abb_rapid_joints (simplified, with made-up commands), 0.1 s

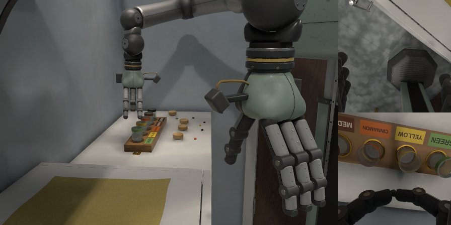R joints 74 85 -86 111 -76 -7 43, 404 -478 105, 5 0 -100, 31 95 1, 3, tips 0 -13 128, 23 93 137, 0 8 130, -23 92 137. L joints 107 47 -113 124 -75 4 -105, 432 219 169, 0 0 -100, 0 -100 0, 126, tips 0 76 145, 23 -74 147, 0 -74 147, -23 -74 147. Torso joints 734. Base. Camera 711 522 360, -40 -88 -25, -91 41 -2
T_ROB_R: MoveAbsJ [73.9,84.8,-86.3,110.6,-76.4,-7.0,43.0], v10, fine, tool0;
T_ROB_R: g_MoveTo 3.0;
T_ROB_R: Set_thumb [0.0,-12.6,128.5];
T_ROB_R: Set_index [23.0,92.7,137.3];
T_ROB_R: Set_middle [0.0,8.2,130.3];
T_ROB_R: Set_ring [-23.0,92.5,137.3];
T_ROB_L: MoveAbsJ [107.1,47.1,-113.3,123.9,-74.8,3.7,-105.1], v10, fine, tool0;
T_ROB_L: g_MoveTo 126.1;
T_ROB_L: Set_thumb [0.0,75.7,144.9];
T_ROB_L: Set_index [23.0,-74.1,146.5];
T_ROB_L: Set_middle [0.0,-74.1,146.5];
T_ROB_L: Set_ring [-23.0,-74.1,146.5];
Set_torso [733.7];
Set_base [0.0,0.0,0.0];

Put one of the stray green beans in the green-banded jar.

T_ROB_R: MoveAbsJ [73.9,78.0,-86.3,113.0,-79.0,-8.7,50.5], v400, fine, tool0;
T_ROB_R: g_MoveTo 0.0;
T_ROB_R: Set_thumb [0.0,-11.7,127.3];
T_ROB_R: Set_index [23.0,96.6,134.1];
T_ROB_R: Set_middle [0.0,6.0,129.2];
T_ROB_R: Set_ring [-23.0,91.7,137.4];
T_ROB_L: MoveAbsJ [106.8,47.1,-113.5,123.9,-74.6,3.3,-105.1], v20, fine, tool0;
Set_torso [736.2];
Set_base [0.1,0.0,0.0];
